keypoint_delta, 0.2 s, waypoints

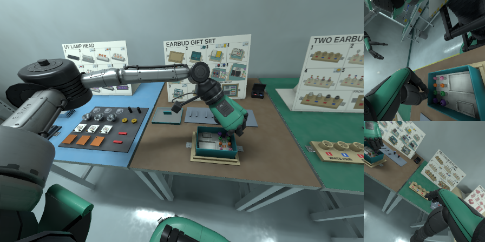R 471 187 -42, 0 100 0, 15 0 99, 96, tips 15 -12 123, 21 106 124, 4 106 125, -13 107 122, -28 104 102. L 138 337 255, 36 91 19, -48 1 88, 0, tips 9 -42 124, 18 -49 125, 6 -43 74, -10 -41 66, -21 -39 59. Base. Camera 422, -6 72 69, 100 8 0

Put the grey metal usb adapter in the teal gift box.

R500500501500500500500500500t500500500i500500500m500500500r500500500l500500500 L498501501511496499509496497t505496499i500501500m500500499r500500499l500500499 B500500500
